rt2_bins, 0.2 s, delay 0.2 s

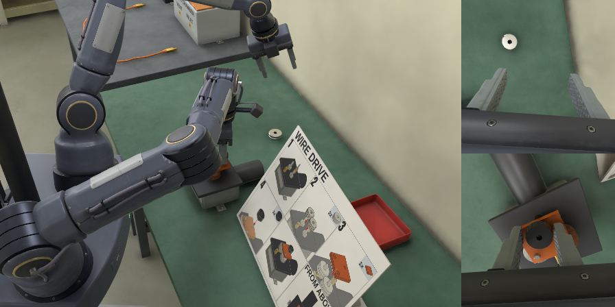R 398 232 120, 0 0 -100, 8 -100 0, 36. L 545 442 254, 31 15 -94, 94 8 32, 72. Base. Camera 461 -808 1023, -3 76 -65, 100 4 0

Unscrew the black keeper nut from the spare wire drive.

0 128 128 128 128 128 51 173 128 128 128 128 128 128 88 128 128 128
